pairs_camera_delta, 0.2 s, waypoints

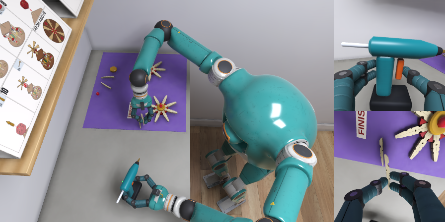R -107 40 1178, 2 73 69, 98 -16 14, 2, tips 0 -11 145, 12 9 146, -12 7 146. L -136 284 962, -92 -26 29, 38 -75 54, 46, tips 0 32 145, 12 -31 147, -12 -31 147. Base. Camera 1067, -1 -57 -82

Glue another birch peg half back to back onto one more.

R: position x=-5 y=-1 z=+33 rotation rx=-0.9 ry=+5.2 rz=+4.9 grip=-2 thumb thumb_x=+0 thumb_y=+5 thumb_z=-2 index index_x=+0 index_y=-5 index_z=-2 middle middle_x=+0 middle_y=-4 middle_z=-2 | L: position x=+0 y=+0 z=-1 grip=-15 thumb thumb_x=+0 thumb_y=-6 thumb_z=-1 index index_x=+0 index_y=+4 index_z=-1 middle middle_x=+0 middle_y=+5 middle_z=-1 | base forward=+0 left=+0 turn_left=+0.0
